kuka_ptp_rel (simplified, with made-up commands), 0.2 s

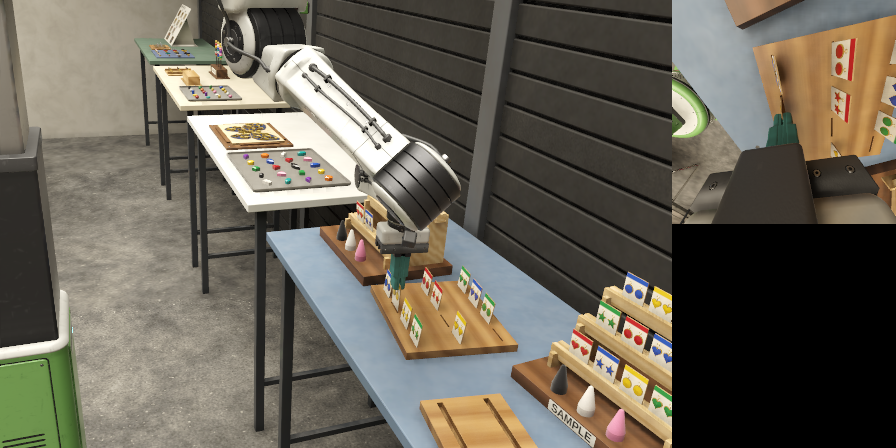R joints 72 70 -135 138 43 -79 -1, 606 -22 75, 0 0 -100, 99 -17 0, 1. Torso joints 589. Base. Camera 50 -1043 671, 35 86 -38, 93 -36 5

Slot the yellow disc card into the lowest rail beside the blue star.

PTP_REL {A1 -0.55, A2 2.38, A3 4.39, A4 4.35, A5 3.88, A6 -2.38, A7 1.05}
GRIP(0.0)
